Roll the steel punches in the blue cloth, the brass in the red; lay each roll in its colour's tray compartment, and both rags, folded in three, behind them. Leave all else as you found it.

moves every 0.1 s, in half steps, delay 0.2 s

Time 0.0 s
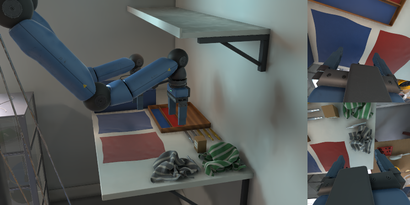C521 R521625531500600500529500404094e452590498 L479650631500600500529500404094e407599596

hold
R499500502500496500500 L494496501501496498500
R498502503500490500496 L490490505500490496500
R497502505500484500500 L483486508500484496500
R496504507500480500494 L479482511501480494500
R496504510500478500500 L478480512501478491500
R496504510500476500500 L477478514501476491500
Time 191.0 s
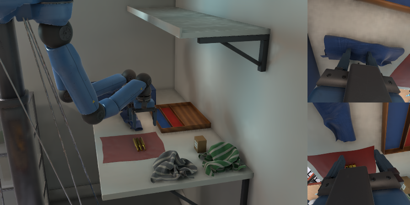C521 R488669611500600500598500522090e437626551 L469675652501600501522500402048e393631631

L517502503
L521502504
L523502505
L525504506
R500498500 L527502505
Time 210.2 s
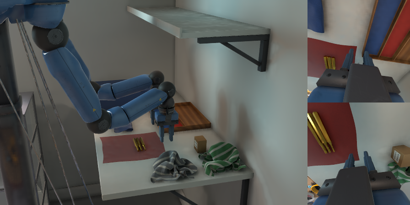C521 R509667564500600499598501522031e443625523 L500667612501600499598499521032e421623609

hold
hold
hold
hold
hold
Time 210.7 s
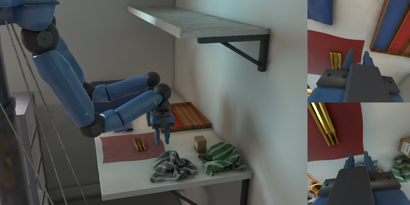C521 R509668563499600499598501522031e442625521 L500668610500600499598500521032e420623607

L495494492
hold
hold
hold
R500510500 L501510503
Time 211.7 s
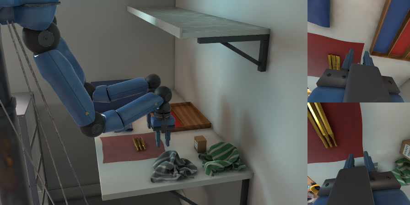C521 R509672560498600500598502522031e442625520 L499672609500600499598500521032e420623607

R503520499 L501522503
R498516499499500502500 L500516500499500502500
R498514499 L500512500
R500510500 L500510500
R502508501 L500508500
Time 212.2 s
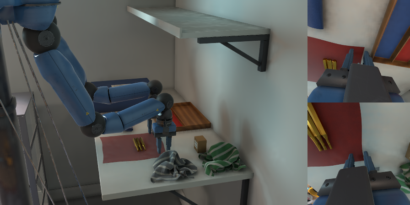C521 R509678560497600499598503522031e442625520 L500678609497600499598503521032e421622607

R502506501 L500506500
R500504500 L498506499
R500506500 L498508499
hold
hold
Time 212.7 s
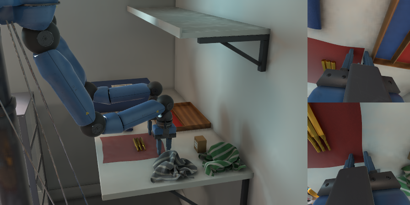C521 R510679560498600499598503522031e442625520 L500679610498600499598503521032e421622607

R498506499502500501496 L498508499499500502496
R496506500500500500492 L496508500499500502492
R494506499 L494508499
R494506499500500500489 L492508497500500500488
R497506498 L490508496
R497506498500500500495 L492508497499500502484
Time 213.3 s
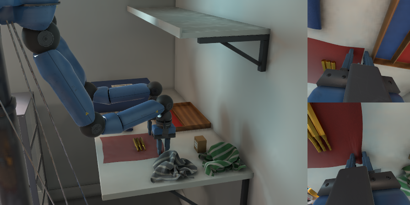C521 R509679560498600499598502522020e442625520 L499679609498600499598502521032e421623607

R494506499 L494508499
R494506499500500500496 L493508500500500500480
R494506499 L493508500
R494506499500500500497 L494508499500500500497
R494506499 L494508499
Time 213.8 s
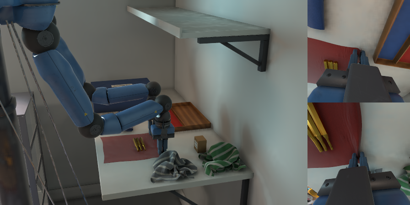C521 R507679560498600499598502522006e440626519 L497679609498600499598502521008e419623607

R496506500500500500497 L496508500500500500497
R494506499 L493508500
L493508500
hold
L496508500
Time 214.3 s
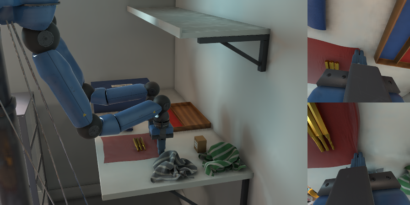C521 R507679559499600499598501522002e439626519 L497679609499600500598501521002e418624607

R496506500500500500490
hold
hold
R498506499
hold
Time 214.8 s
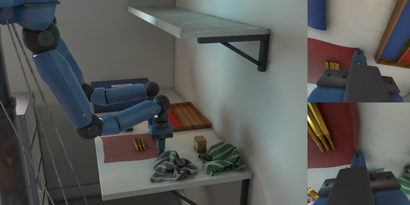C521 R506679559499600499598501522002e439626519 L497679609499600500598501521002e418624607

hold
R497500498 L494502499
R494494499 L491496499500500500500
R494486499501500498500 L493488500499500497500
R492482497 L494482499
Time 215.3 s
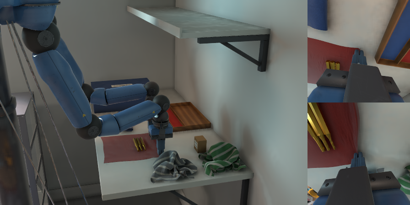C521 R506679559499600499598501522002e438627518 L496679609498600500598502521002e417625607

R489480498501500498500 L489480498501500498500
R489480498502500497500 L488480497502500497500
R488480497500500496500 L485480498500500496500
R484482495500500496500 L483480497500500496500
R483484497500500496500 L482482496500500496500
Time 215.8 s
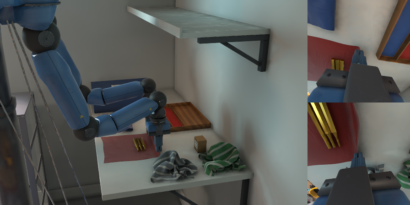C521 R503674559502600501598498522002e435628517 L493674608502600500598498521002e413626606

R482488496500500496500 L479486496501500494500
R480492494501500494500 L477492495
R478494493501500494500 L475496494502500497500
R474496493500500496500 L474498496501500494500
R471498494500500496500 L473498495501500494500
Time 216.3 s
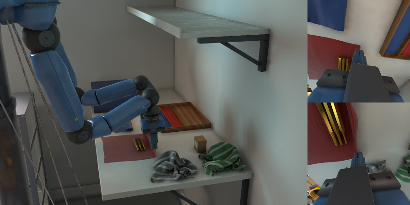C521 R498670557507600502597493522002e429630513 L487670607506600501598494521002e405629606

R473498495501500494500 L473498495501500494500
R475500494501500494500 L473498495501498494500
R475502494501500494500 L474502496501498494500
R478504493501500494500 L477506495501500494500
R478508493501500494500 L477510495501502494500
